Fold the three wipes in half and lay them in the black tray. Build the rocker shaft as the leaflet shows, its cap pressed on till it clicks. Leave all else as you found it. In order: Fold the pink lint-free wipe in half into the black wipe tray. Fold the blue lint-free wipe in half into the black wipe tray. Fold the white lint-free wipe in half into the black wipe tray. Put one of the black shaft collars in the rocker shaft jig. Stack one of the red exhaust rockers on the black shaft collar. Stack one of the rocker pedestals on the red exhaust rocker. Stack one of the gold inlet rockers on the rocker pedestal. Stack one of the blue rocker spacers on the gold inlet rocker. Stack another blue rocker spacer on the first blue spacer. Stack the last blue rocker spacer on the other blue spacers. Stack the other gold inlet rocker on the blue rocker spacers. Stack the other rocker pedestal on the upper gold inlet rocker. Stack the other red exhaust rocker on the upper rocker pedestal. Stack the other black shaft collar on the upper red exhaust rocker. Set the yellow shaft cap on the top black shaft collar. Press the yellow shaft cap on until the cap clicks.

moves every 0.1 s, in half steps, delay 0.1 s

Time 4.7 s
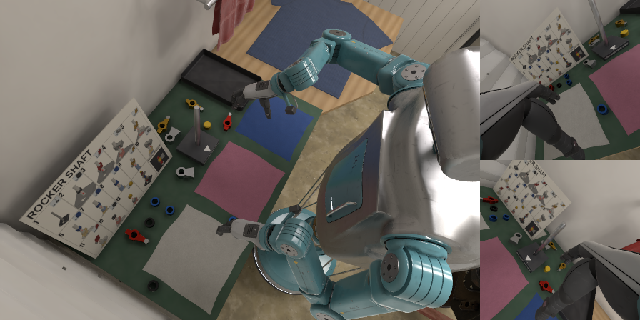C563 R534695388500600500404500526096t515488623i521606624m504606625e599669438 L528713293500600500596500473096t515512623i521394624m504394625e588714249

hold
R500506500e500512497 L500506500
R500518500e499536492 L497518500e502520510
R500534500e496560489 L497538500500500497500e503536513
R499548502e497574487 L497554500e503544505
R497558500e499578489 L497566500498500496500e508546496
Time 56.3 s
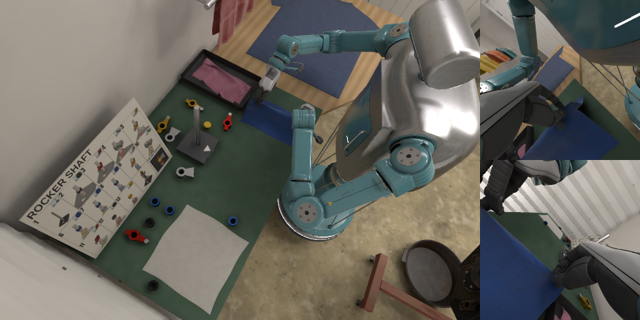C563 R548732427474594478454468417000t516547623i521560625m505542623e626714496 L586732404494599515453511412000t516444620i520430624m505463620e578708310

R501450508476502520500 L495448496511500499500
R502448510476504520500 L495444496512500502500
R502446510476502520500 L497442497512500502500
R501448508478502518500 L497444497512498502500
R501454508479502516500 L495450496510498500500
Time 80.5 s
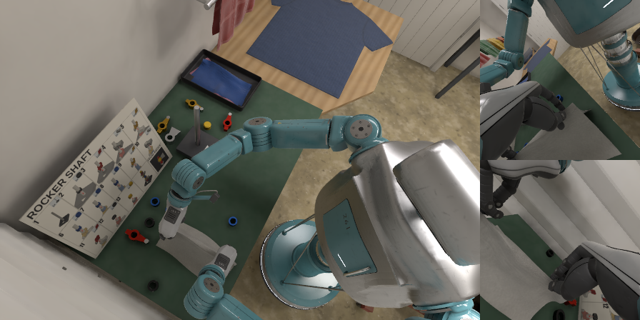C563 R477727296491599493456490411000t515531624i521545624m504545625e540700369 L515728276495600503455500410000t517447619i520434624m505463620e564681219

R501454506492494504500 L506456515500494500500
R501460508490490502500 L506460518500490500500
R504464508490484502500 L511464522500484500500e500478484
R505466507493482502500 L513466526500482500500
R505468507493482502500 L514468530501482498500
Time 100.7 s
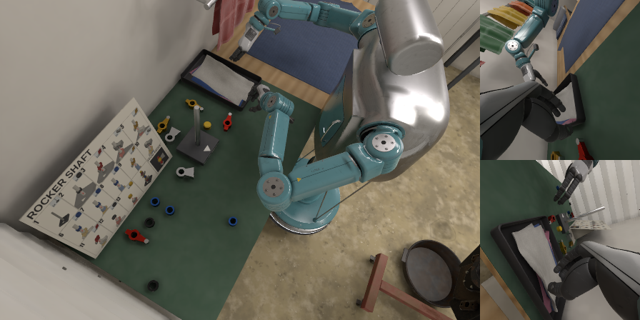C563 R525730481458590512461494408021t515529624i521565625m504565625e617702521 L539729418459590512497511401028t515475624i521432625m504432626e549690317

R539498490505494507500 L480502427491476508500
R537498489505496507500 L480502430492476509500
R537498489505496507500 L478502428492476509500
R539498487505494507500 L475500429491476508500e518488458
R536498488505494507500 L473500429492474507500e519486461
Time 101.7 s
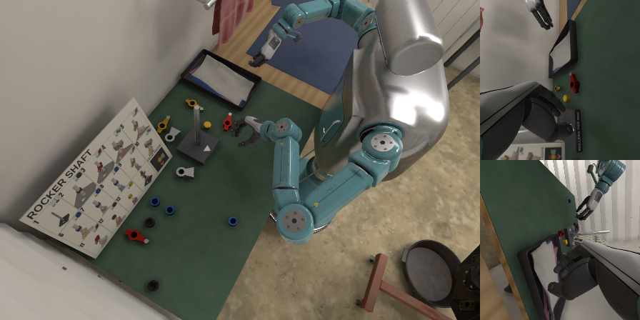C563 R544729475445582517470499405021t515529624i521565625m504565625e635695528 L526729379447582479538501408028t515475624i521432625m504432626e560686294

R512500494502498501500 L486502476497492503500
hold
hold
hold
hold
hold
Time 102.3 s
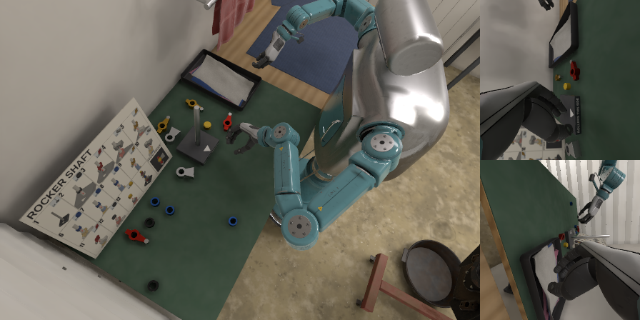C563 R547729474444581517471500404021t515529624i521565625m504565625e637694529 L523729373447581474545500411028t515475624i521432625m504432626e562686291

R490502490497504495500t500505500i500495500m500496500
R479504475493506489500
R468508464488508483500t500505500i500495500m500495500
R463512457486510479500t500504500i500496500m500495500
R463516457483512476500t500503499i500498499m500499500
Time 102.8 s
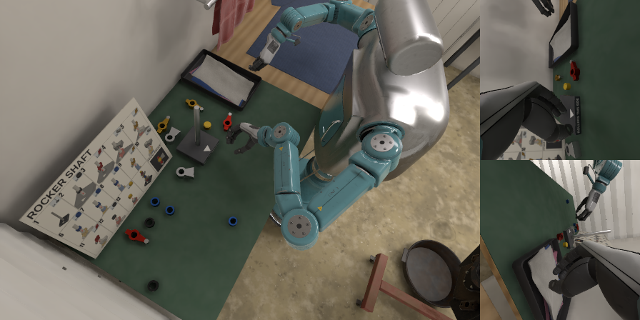C563 R542730468453587514467497406011t515534624i521560626m505560625e630700526 L523729373447581474545500410028t515475624i521432625m504432626e562686291

R465520461483512476500t501511496i500492497m500497498
R472524467485510477500t500502500i500498500m500499500
R476526473486510479500t500507498i500495499m500497499
R478534480488508483500t501513495i499492497m500495498
R481538482490506487500t499496501i500503501m500500501
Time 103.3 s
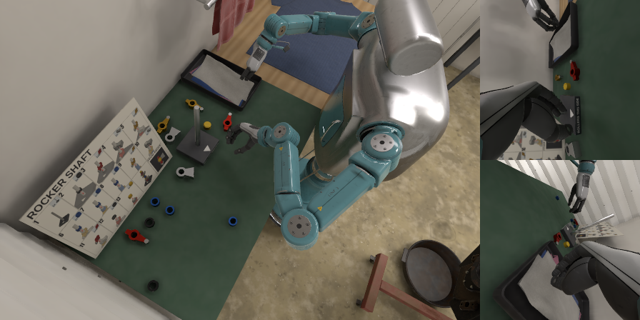C563 R535737459473596505456493410000t516542622i521553624m505556624e615709516 L523729373447581474545500410028t515475624i521432625m504432626e562686291

R487540487493504489500
R492534494495504491500
R497528497t500497501
R500522500498502499500
R500518500
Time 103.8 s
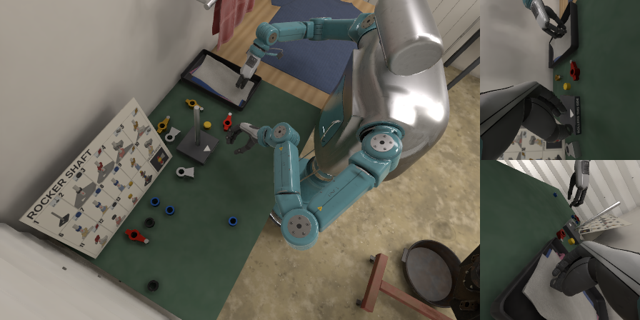C563 R533746456481598501453492412005t515537624i521557625m505557625e612713512 L523729373447581474545500410028t515475624i521432625m504432626e562686291

R500514500
R500508500
R500504500
hold
hold
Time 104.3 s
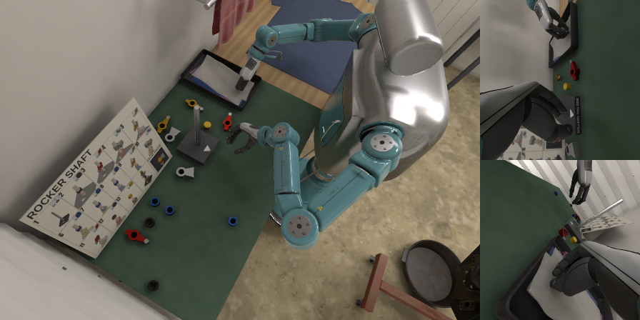C563 R533748456481598501452491412005t515537624i521557625m505557625e613714511 L523729373447581474545500410028t515475624i521432625m504432626e562686291

hold
R499502502
R500504503
R502502504
R504500508
R507500511
R507502511
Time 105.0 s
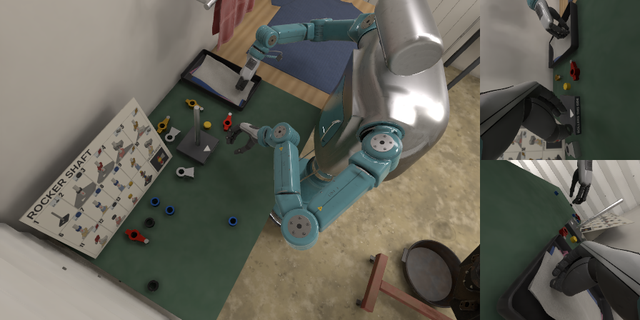C563 R533749457481598501452491412005t515537624i521557625m505557625e614714512 L523729373447581474545500410028t515475624i521432625m504432626e562686291

R505500509
R505500509
hold
hold
hold
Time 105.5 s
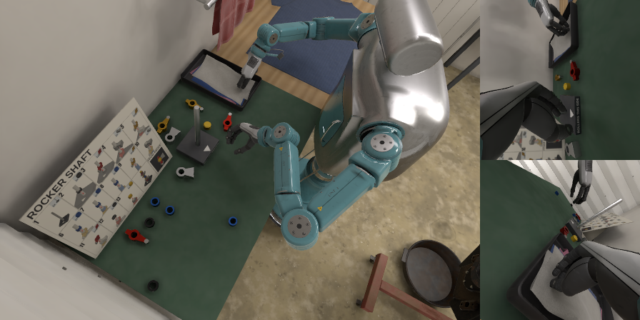C563 R534749460481598501452491412005t515537624i521557625m505557625e616713513 L523729373447581474545500410028t515475624i521432625m504432626e562686291

hold
R502500504
R505500509
R506500512
R505500509
R505500509
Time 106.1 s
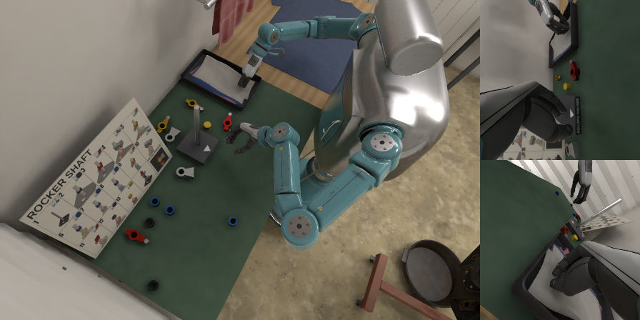C563 R535749461481598501452491412005t515537624i521557625m505557625e617713514 L523729373447581474545500410028t515475624i521432625m504432626e562686291

R505500509
R504500508
R503500505
R502500504
hold
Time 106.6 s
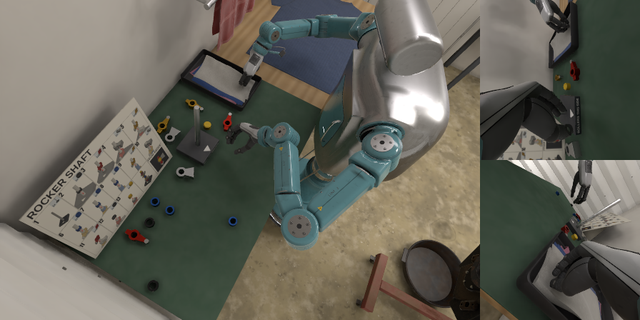C563 R536749463481598501452491412005t515537624i521557625m505557625e619712515 L523729373447581474545500410028t515475624i521432625m504432626e562686291

R500500500
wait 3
R500496500
R498490499
R498482499
R500474500
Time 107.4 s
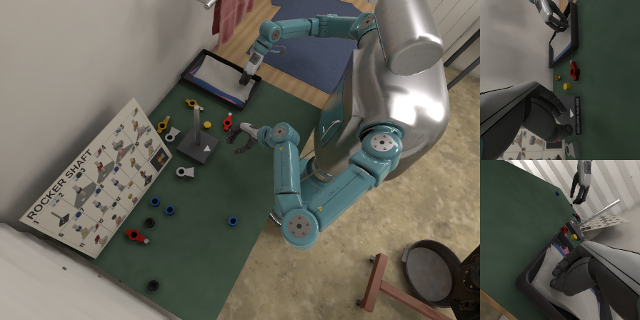C563 R536748463481598501452492412005t515537624i521557625m505557625e618712516 L523729373447581474545500410028t515475624i521432625m504432626e562686291

R503466500503498505500
R506462502507496511500
R509460505510494513500
R512462507510492516500
R514468509513490519500
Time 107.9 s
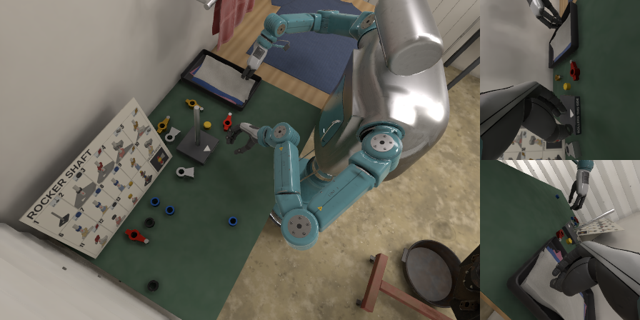C563 R538738464473596505456493411005t515537624i521557625m505557625e619709518 L523729373447581474545500410028t515475624i521432625m504432626e562686291

R518476509514490521500
R521482512515490523500
R523486516517488524500
R523490516515488523500
R522494518512490520500
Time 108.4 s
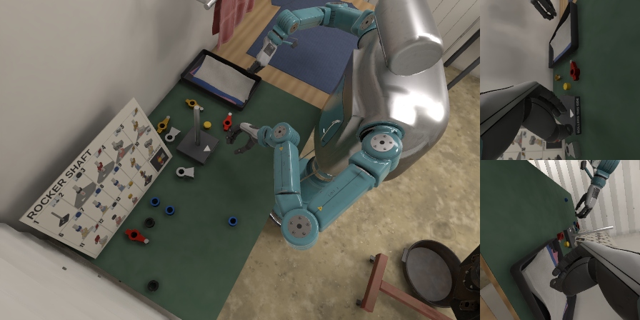C563 R542732468453587514466497406005t515537624i521557625m505557625e627703523 L523729373447581474545500410028t515475624i521432625m504432626e562686291

R517498514509494515500
R512500510507494511500
R506500505
R503500503
hold
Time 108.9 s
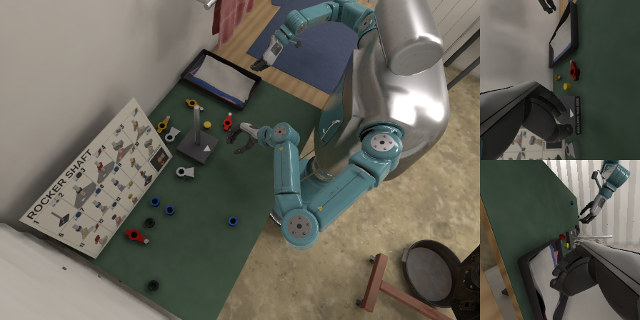C563 R545731470444581517471500404005t515537624i521557625m505557625e634698527 L523729373447581474545500410028t515475624i521432625m504432626e562686291

hold
hold
B500503500
B502512501
B504525501
B506538502
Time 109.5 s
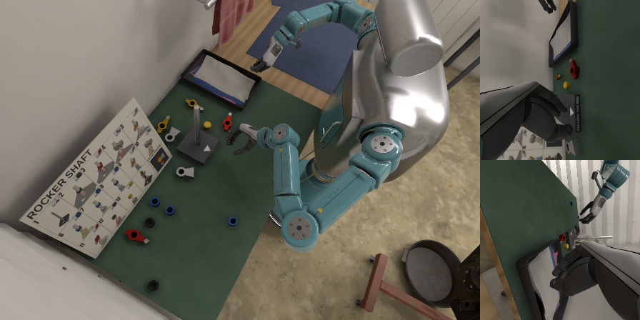C563 R544732468444581516471500404005t515537624i521557625m505557625e634698525 L523729370447581474545500411028t515475624i521432625m504432626e562686289

B508548503
B510556503
B510560503
B510561504
B510559504
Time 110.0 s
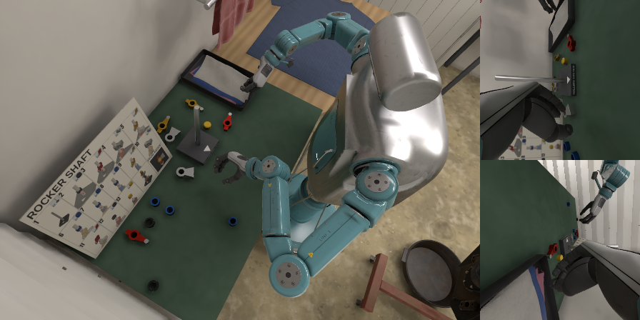C563 R533732439444581516472500404005t515537624i521557625m505557625e623698500 L512729341448581473546500411028t515475624i521432625m504432626e553686263

B510555503
B508548502
B506538502
B504526502
B502513501
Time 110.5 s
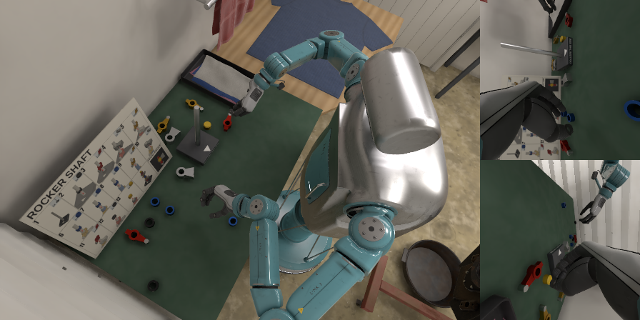C563 R523731412444581516473500404005t515537624i521557625m505557625e612698473 L504729314448581473547500412028t515475624i521432625m504432626e545686235

hold
hold
hold
hold
hold
